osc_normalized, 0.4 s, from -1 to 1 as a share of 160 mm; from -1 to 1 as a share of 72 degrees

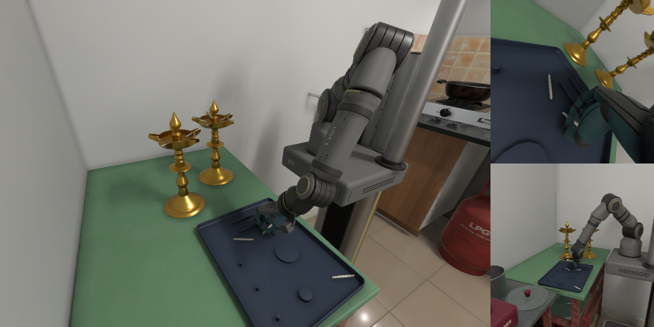R 383 122 10, 0 0 -100, 29 -96 0, 0, tips 15 31 90, 17 44 91, 6 36 57. Base. Camera 664 483 467, -44 -76 -48, -88 48 4

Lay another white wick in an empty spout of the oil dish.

[-0.002, -0.005, 0.045, 0.000, 0.000, 0.000, 1.00, 0.000, 0.000, 0.000, 0.000, 0.000, 0.000, 0.000, 0.007, -0.026, 0.000, 0.000, 0.000]
